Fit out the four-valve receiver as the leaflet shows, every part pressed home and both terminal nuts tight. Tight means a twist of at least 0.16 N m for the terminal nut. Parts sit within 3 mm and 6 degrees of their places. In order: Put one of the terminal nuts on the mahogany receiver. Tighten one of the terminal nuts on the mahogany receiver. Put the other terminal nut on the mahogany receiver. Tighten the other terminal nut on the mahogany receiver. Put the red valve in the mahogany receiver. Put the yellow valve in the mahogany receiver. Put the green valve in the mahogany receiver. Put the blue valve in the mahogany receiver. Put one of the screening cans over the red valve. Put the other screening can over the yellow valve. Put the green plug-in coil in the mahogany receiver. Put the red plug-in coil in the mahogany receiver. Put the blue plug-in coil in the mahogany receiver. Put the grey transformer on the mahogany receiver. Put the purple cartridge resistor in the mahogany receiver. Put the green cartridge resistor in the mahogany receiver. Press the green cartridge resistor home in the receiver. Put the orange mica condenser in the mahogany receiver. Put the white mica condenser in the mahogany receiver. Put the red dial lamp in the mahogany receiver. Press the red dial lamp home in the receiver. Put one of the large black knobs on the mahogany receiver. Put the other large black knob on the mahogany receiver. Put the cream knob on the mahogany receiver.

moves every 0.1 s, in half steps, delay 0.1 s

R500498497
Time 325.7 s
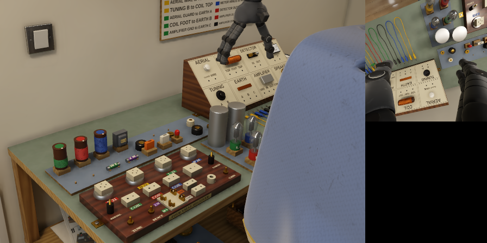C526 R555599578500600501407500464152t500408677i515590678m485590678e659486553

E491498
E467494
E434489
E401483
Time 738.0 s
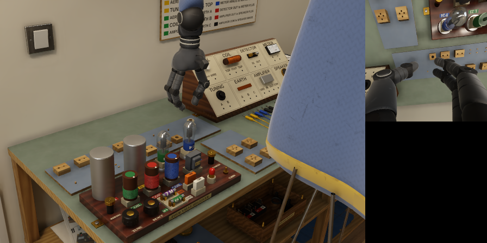C526 R508631552500600499412500453035t500470676i515529678m485528678e600504584

R524562596503566500500e539546504
R519558586502554501500e530540502
R514550561502536501500
R509538539503520500500
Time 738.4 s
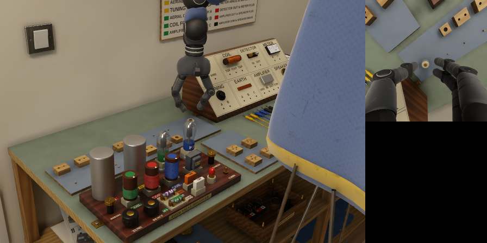C526 R513644573501600499400501498035t500470676i515529678m485528678e609512585

R503522515504508501500
R500506500
R500496497502500501500
hold
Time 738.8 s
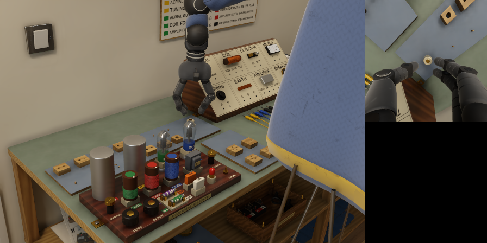C526 R513649576500600500400500504035t500470676i515529678m485528678e610516585

hold
hold
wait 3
R500520497
R497542497
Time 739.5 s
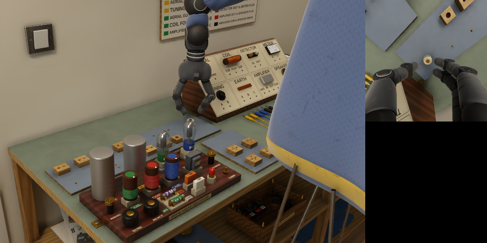C526 R513648576500600500400500504035t500470676i515529678m485528678e610516585

R497550497
R498542499
R501524498500500500500
R501506496
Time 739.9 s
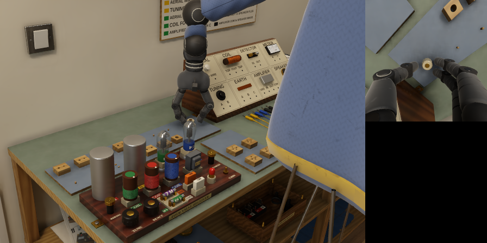C526 R513658577500600500400500504035t500470676i515529678m485528678e608522584

hold
hold
Rt500504500i500496500m500495500
Ri500495500m500494500
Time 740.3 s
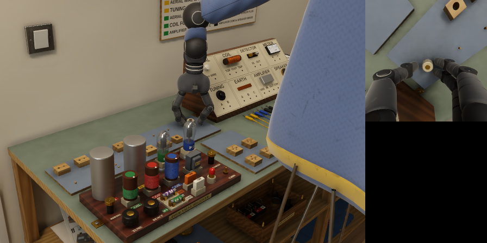C526 R513659577500600500400500504035t500470676i515529678m485528678e608523584

Rt500504500i500495500m500494500
Rt500504500i500495500m500494500
Rt500504500i500495500m500494500
Rt500504500i500495500m500494500
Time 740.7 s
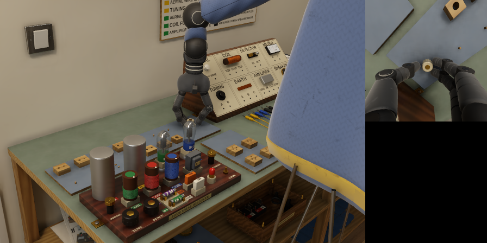C526 R513660577500600500400500504024t500475676i515523678m485521678e608523584

Rt500504500i500495500m500494500
Rt500500501i500499500m500499500
Rt500513495i500490496m500489495
Rt500528487i500479491m500479490
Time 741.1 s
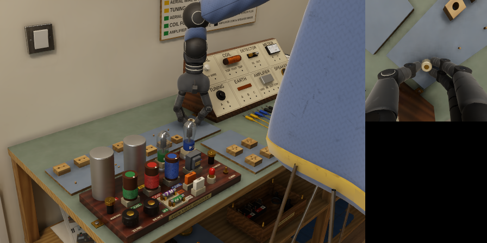C526 R513659577500600500400500504018t500477677i515519679m485517679e608523584

R500496497t500537479i500471486m500471485
R498492499t500535480
R498486499t500534481i500471486m500471486
R500482497i500470486
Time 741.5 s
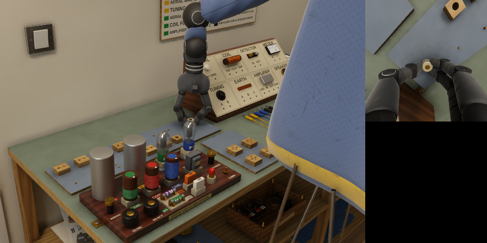C526 R513659577500600500400500504012t500481675i515518678m485515678e608523584

R500482497
R500480497
R500480497
R500480497
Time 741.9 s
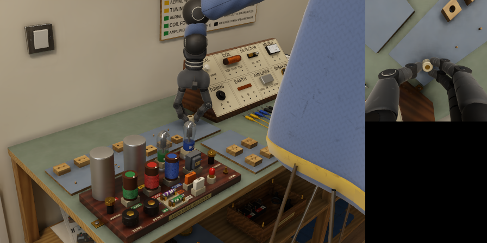C526 R513656577500600500400500504012t500481675i515518678m485515678e609521585

R501482498
R501486498
hold
hold
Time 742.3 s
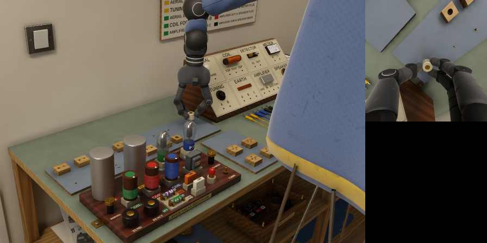C526 R513653577500600500400500504012t500481675i515518678m485515678e609519585

hold
R504482483
R510466464
R516454440e513480503
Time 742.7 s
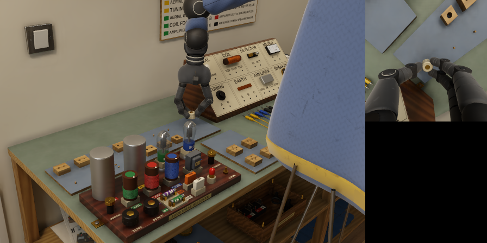C526 R513650575500600500400500504012t500481675i515518678m485515678e610519585

R524450418e516482503
R527450403e520482504
R531450395e513482503
R532450391497500500500e507486501
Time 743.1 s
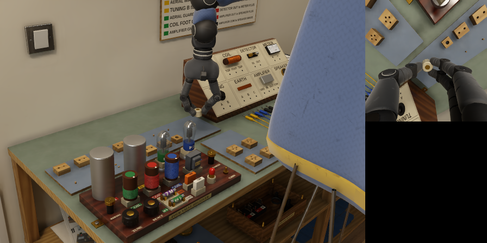C526 R518640557499600501400499504012t500481675i515518678m485515678e614514586

R533452389e504488501
R533456389e494490500
R531462388498500499500e482486500
R533480386e462470499
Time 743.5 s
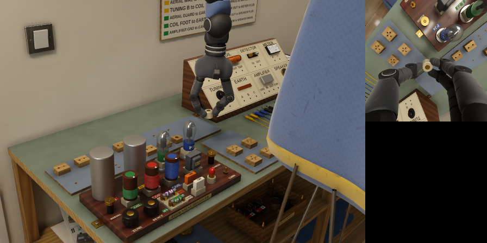C526 R525630533498600500400498504012t500481675i515518678m485515678e614511586

R531500385497500500500e453482494
R530528390
R529552397
R529564409
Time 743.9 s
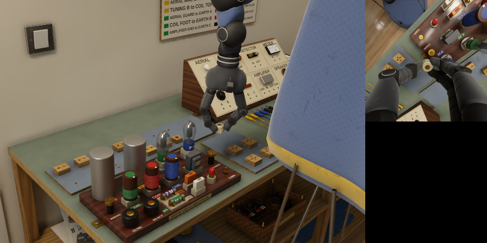C526 R532633510497600499400497504012t500481675i515518678m485515678e603509585

R524560421
R515550445e475550489
R510540466e490534494
R506520484
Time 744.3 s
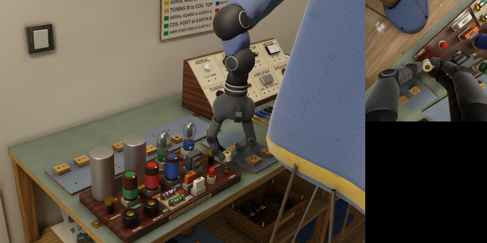C526 R536646496498600499400498504012t500482675i515518678m485515678e593523582

hold
R500498497
hold
R500498497502500501500
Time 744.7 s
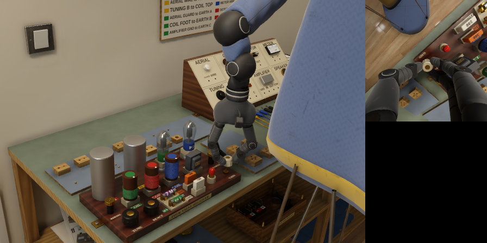C526 R536648495498600499400498504012t500482675i515518678m485515678e592525581

hold
hold
Rt500533483i500470485
hold
hold
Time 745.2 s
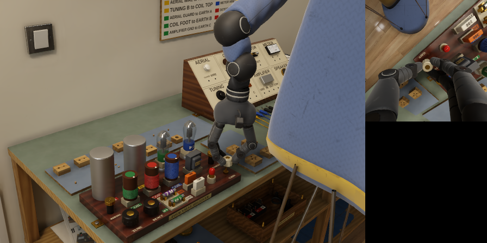C526 R536648495497600499400497504012t500481675i515518678m485515678e591525581

hold
hold
R498498499
R496500502497500500500
R496504502
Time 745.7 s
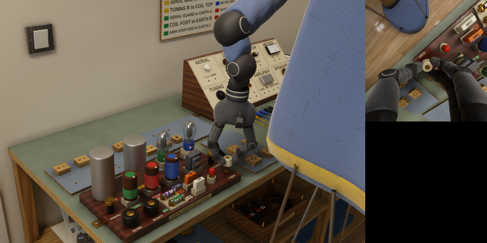C526 R536648495497600499400497504012t500481675i515518678m485515678e592525581

R500506500
R500508497
R500508497
R501508496
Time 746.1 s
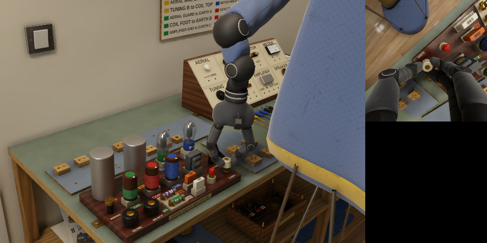C526 R536650496497600498400497504012t500481675i515518678m485515678e593527581

R500508497
R500508497
R500508497
R500506497
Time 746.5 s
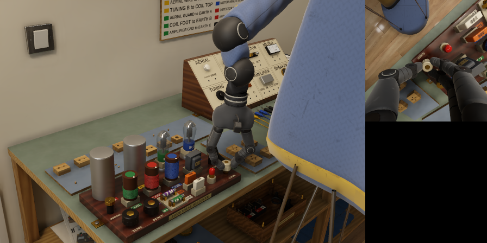C526 R536652495497600498400497504012t500481675i515518678m485515678e594528581

hold
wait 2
R500500497
R500504497
R500508497
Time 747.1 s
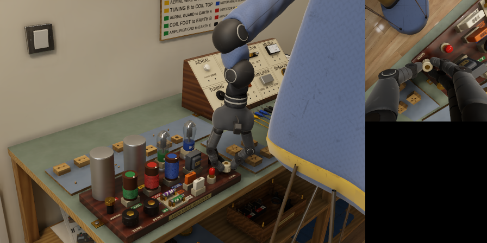C526 R536653495497600498400497504012t500481675i515518677m485515678e594529581

R500512497
R500516497
R500518497
R500522497t500534481i500472487
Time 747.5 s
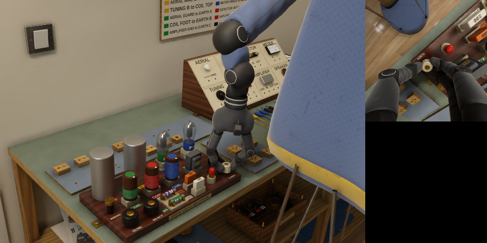C526 R536654495497600498400497504012t500481675i515517677m485514677e594530581

R500498497
hold
hold
hold
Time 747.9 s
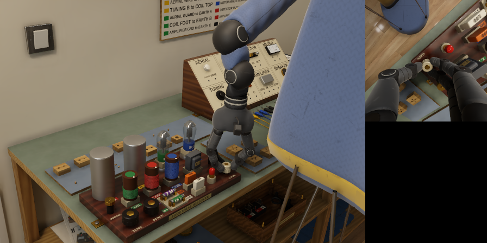C526 R536653495497600498400497504012t500481675i515518677m485514677e594530581

hold
hold
R500498497
R500496497
R500494497
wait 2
R500498497t500518492i500485494m500485494
Rt500500501i500499500m500499500
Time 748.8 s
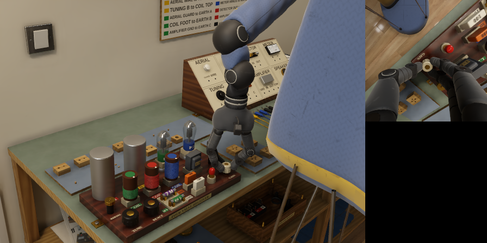C526 R536653495497600498400497504012t500481675i515518677m485514677e594530581

Rt500499500i500501500m500501500
R500500497t500498500i500503500m500502500
Rt500498499i500503500m500503500
Rt500497499i500503500m500504500
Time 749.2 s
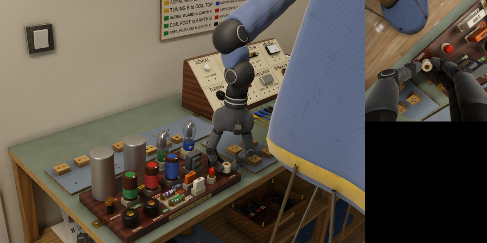C526 R536653495497600498400497504017t500478676i515520678m485516678e594530581

R500496497
R500478497501492498500t500489501i500511500m500514500
R500456497501484498500t500481501i500519500m500522500
R500436497501476498500t500474501i500525500m500527500
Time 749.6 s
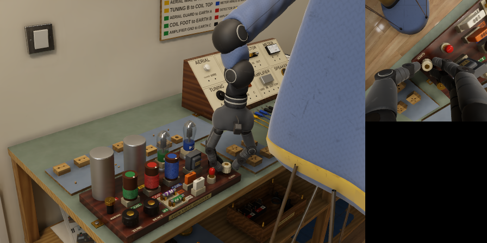C526 R536652495497600498400497502028t500473675i515525678m485522678e594529581

R498422496501470498500t500482500i500519500m500520500
R495416496501466498500
R492414494501466498500t500497500e489428507
R489416491501468498500
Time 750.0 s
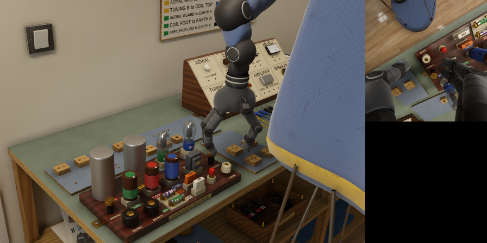C526 R535636495498600498402497481077t500449676i515549678m485549678e592518582

R486418488503468497500
R479416488503466497500
R474420484501466496500e474430491
R471422481500468497500e467400480
